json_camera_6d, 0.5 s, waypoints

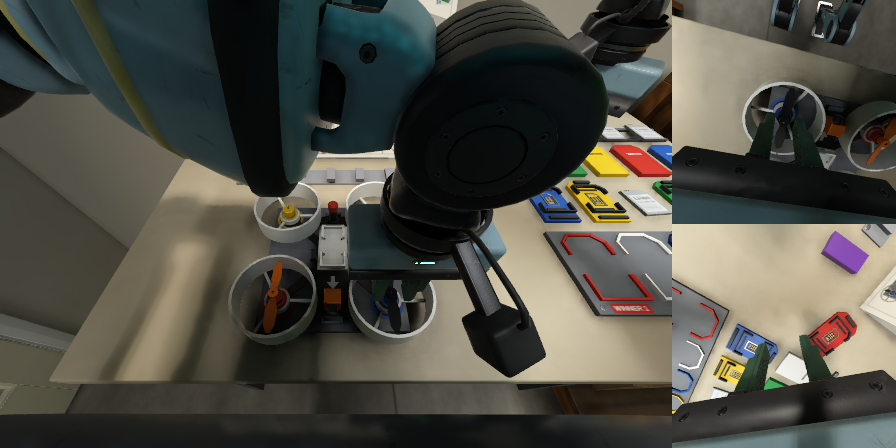R 303 -120 371, -1 62 79, -71 -56 43, 40. L 66 75 277, 0 61 79, -100 0 0, 24. Base. Head 0 52. Camera 317, 0 -62 -79
{"right": {"position": [0.303, -0.120, 0.371], "rotation": [-0.705, 0.555, -0.442, -0.709, -0.560, 0.428], "gripper": 0.040}, "left": {"position": [0.066, 0.075, 0.277], "rotation": [0.003, 0.790, -0.613, -1.000, 0.003, 0.000], "gripper": 0.024}, "base": [0.000, 0.000, 0.000], "head": [0.002, 0.906]}

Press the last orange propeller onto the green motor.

{"right": {"position": [0.303, -0.120, 0.371], "rotation": [-0.705, 0.555, -0.442, -0.709, -0.560, 0.428], "gripper": 0.040}, "left": {"position": [0.031, 0.014, 0.283], "rotation": [0.045, 0.791, -0.611, -0.998, 0.059, 0.004], "gripper": 0.024}, "base": [0.000, 0.000, 0.000], "head": [0.001, 0.906]}
